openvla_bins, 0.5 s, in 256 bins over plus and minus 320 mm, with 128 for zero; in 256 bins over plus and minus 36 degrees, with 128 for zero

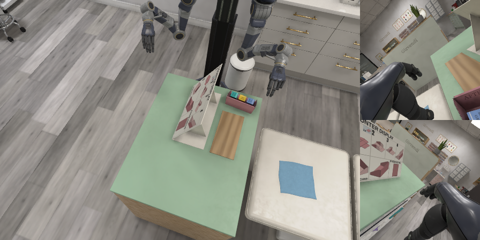R -172 -448 1425, 2 83 56, 7 56 -83, 96, tips 15 -12 123, 21 104 125, 4 106 125, -12 107 121, -28 105 102. L 501 -163 1296, -16 84 52, 27 -48 84, 80, tips 15 1 124, 24 -94 125, 6 -94 125, -10 -40 66, -21 -39 60. Base. Camera 1209, 2 -52 -86

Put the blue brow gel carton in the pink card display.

done
